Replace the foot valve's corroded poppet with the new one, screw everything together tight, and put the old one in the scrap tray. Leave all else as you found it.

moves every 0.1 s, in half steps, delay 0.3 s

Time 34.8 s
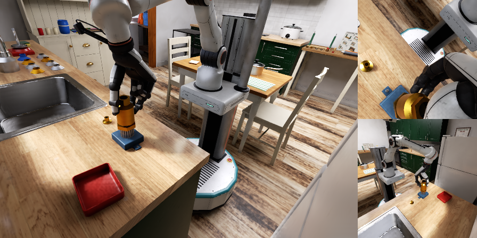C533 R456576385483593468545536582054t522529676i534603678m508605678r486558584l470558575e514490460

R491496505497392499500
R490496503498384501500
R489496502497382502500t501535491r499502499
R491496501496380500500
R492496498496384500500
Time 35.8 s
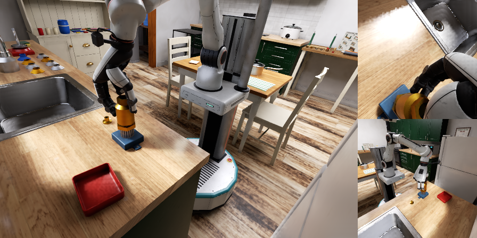C533 R455576384535593490412537531055t523528677i534603678m509605678r485561579l469560572e520483468

R499496498495412496500t499536491
R499496498497414495500
R500496500498416497500
R500496500498416497500
R501496502500416496500
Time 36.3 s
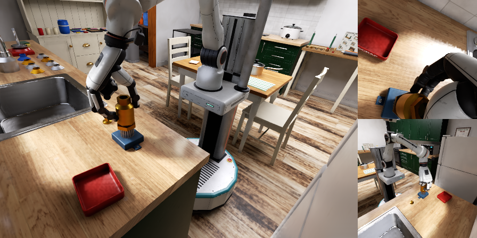C533 R455576383531593520421537451055t523528677i534603678m509604678r485561579l469560572e519481471

R501496502500416496500t498536491
R503496501501414497500
R504496502501416497500
R502496503501414497500
R502496503503414498500
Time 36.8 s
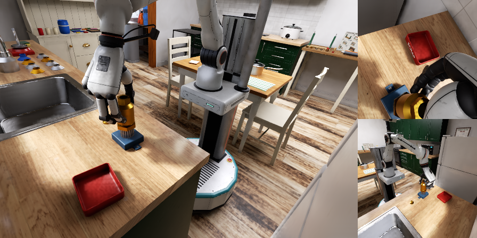C533 R456576383507593536479536409055t523528677i534603678m509605678r485561579l469560572e516483470

R503496505503412498500
R503496505502408499500
R502496508502406499500
R502496508503406501500t497535490
R501496506503418501500t498523495i499489498m500489497
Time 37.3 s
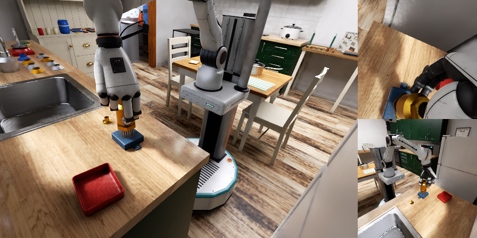C533 R456576383479593530553536423055t523528677i534603678m509605678r485561579l469560572e513487466

R499496503503452501500t500505499i500497499m500497499
R497494499t501499500i500501500m500501500
Rt500498500i499501500
R499496498503514501500t499498500i499501500m500501500
R496496498499552498500t499498500i500501500m500502500
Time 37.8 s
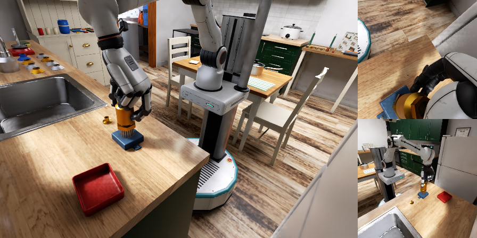C533 R456576384466593510588536470055t522529677i535605678m509606678r485561579l469560572e511490462

R494496497497586495500t499494500i500505500m500506500r500499502l500499502
R493494500494596494500i500506500m500504500r500500505l501496504
R493496500493596495500t499497500i499504500m500501500r500499507l500498506
R492494502490594499500i500501500m500499500r501495507l502497505
R493496504490590499500i500499500r500496506l501499507
